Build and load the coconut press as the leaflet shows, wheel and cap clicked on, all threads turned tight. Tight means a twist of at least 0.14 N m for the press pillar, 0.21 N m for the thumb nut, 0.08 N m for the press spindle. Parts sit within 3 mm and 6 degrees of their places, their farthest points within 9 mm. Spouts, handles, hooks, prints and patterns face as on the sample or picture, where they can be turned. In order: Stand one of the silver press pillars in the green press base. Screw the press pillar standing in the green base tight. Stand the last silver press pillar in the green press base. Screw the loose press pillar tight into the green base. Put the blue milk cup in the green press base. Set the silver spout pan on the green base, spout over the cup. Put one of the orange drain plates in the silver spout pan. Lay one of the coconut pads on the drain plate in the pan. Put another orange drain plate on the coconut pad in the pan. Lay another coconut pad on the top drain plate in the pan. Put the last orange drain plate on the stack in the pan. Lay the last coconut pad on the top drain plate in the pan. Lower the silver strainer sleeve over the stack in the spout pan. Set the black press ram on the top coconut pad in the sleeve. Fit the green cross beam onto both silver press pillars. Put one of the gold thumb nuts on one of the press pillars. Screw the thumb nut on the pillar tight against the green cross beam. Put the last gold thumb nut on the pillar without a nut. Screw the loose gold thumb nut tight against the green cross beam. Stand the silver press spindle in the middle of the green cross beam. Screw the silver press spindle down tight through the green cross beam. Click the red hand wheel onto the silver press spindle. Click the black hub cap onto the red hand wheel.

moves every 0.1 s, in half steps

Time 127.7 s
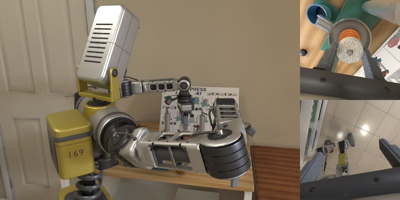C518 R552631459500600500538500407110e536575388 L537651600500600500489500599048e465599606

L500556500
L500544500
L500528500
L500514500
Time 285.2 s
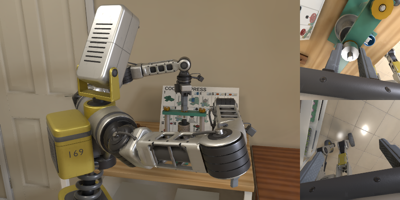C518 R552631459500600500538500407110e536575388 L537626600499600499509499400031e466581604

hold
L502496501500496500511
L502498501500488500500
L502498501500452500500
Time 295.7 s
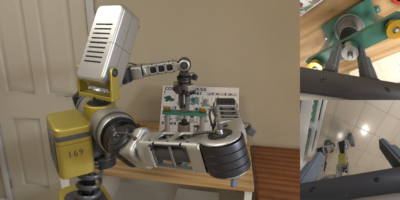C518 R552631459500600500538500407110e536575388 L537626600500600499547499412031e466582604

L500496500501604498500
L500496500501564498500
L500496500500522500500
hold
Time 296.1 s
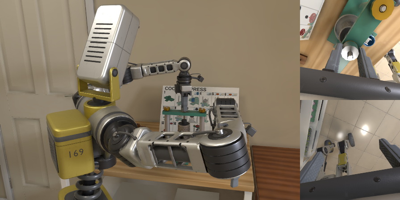C518 R552631459500600500538500407110e536575388 L537626600500600499510499401031e466581604

hold
L500498500500500500511
L500500500500492500500
L500502500500454500500
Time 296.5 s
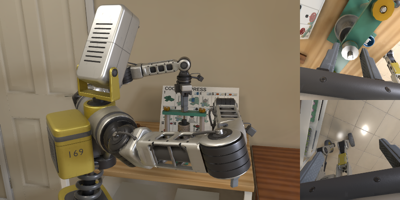C518 R552631459500600500538500407110e536575388 L537626600500600499517499401042e466581604

L500504500500414500500
L500502500500396500500e496494500
L500500500500394500500
L500500500500394500500
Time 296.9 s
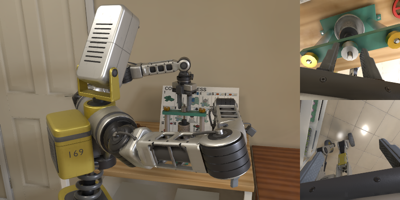C518 R552632459500600500538500407110e536575388 L537626600501600499580499441042e466581604

L500502500500394500500e498492499
L500500500500394500500
L500498500500394500500
L500500500500394500500
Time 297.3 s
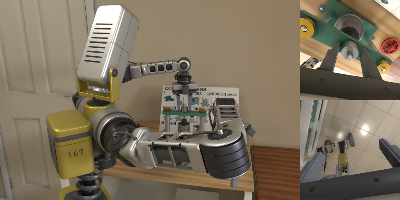C518 R552631459500600500538500407110e536575388 L537626600501600500599499516042e465580604

L500502500500394500500e498494499
L500500500500394500500
L500498500500394500500
L500500500498394499500e498494499
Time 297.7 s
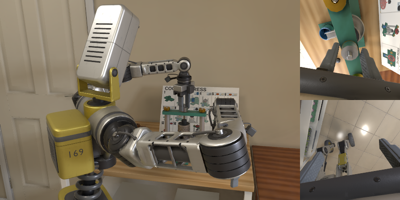C518 R552631459500600500538500407110e536575388 L537626600500600501557499582042e465579604

L500502500498394499500
L497500501500394500500
L500500500500394500500e501492498
L500500500500394500500
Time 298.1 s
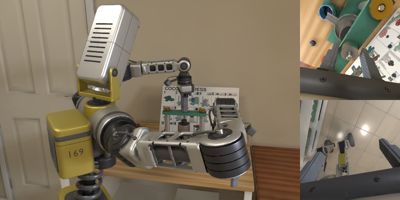C518 R552631459500600500538500407110e536575388 L537626600500600501481499598042e465578604

L500498500500394500500
L500500500500394500500
L500500500500394500500e502490496
L500500500498394499500
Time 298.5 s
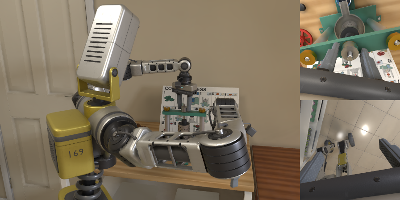C518 R552632459500600500538500407110e536575388 L537626600499600501416499555042e466576603

L500498500500394500500
L498500499500394500500e501492498
L500502500500402500479
L500500500500438500500
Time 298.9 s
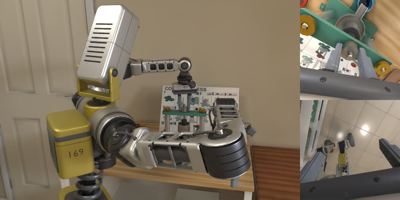C518 R552631459500600500538500407110e536575388 L537626600499600500401499484031e466575603

L500500500500482500500
L500500500500538500500
L500500500500584500500
L500500500500602500500e497502501
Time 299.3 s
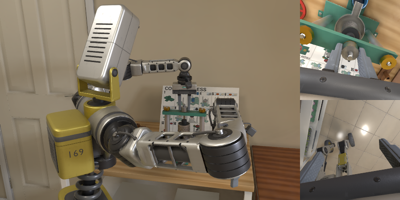C518 R552631459500600500538500407110e536575388 L537626600499600500402499521031e466576603

L499500502500604500500
L500500500500606500500
L500500500500606500500
L500500500500606500500e502502501
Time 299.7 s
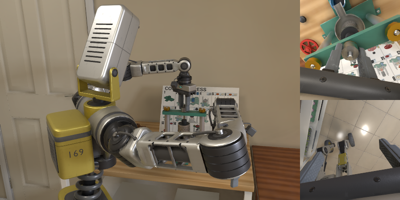C518 R552631459500600500538500407110e536575388 L537626600500600501447499584031e465577604

L500498500500604500500
L500498500500604500500
L500498500500606500500e497502501
L500498500500606500500
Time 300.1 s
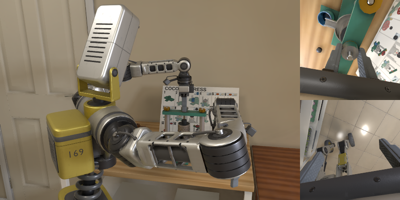C518 R552631459500600500538500407110e536575388 L537627600500600500523499597031e465578604

L500498500500606500500
L500498500500606500500
L500498500500606500500e500500500
L500498500500604500500
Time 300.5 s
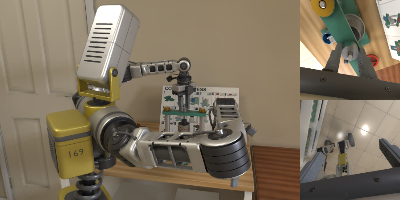C518 R552631459500600500538500407110e536575388 L537627600501600500585500552031e465579604

L500498500500604500500
L500498500501606498500
L500498500501606498500e497500501
L500496500500606500500
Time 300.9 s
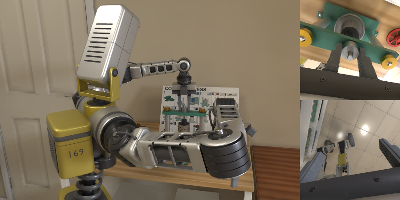C518 R552632459500600500538500407110e536575388 L537627600500600499597499476031e465580604

L500496500501606498500
L500496500501608498500
L500498500501602498500e500498500
L498498499501566498500
